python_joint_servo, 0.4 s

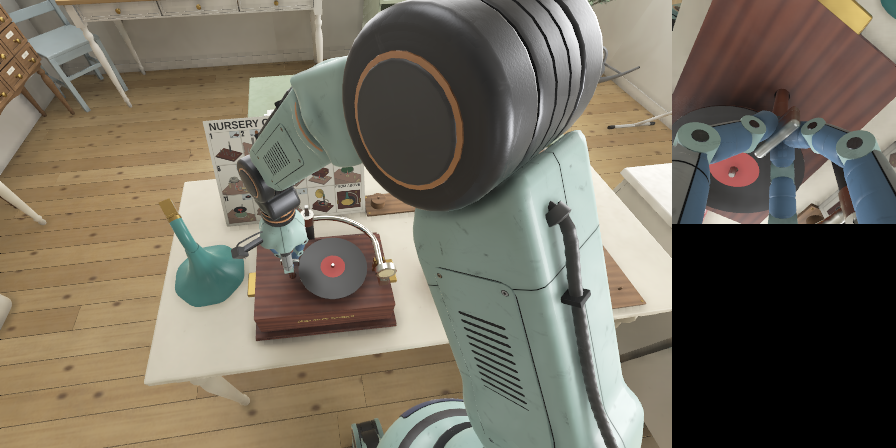R joints -32 28 108 -2 42 31, 389 253 168, -4 1 -100, 100 5 -4, 3, tips 0 -13 147, 2 6 144, -8 3 146. Torso joints 304. Base. Head -8 54. Camera 43 200 759, 58 -8 -81, -14 -99 0
arm.servo_j([-0.553, 0.481, 1.879, -0.039, 0.725, 0.536])
arm.gripper.move(0.003)
arm.move_thumb(0.000, -0.013, 0.147)
arm.move_index(0.002, 0.006, 0.144)
arm.move_middle(-0.008, 0.003, 0.146)
torso.move(0.304)
base.move(0.000, 0.000, 0.000)
head.move(-0.142, 0.943)

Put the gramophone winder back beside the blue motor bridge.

arm.servo_j([-0.552, 0.501, 1.882, -0.039, 0.702, 0.536])
arm.gripper.move(0.015)
arm.move_thumb(0.001, 0.011, 0.133)
arm.move_index(-0.015, -0.011, 0.128)
arm.move_middle(0.010, -0.013, 0.131)
head.move(-0.144, 0.943)
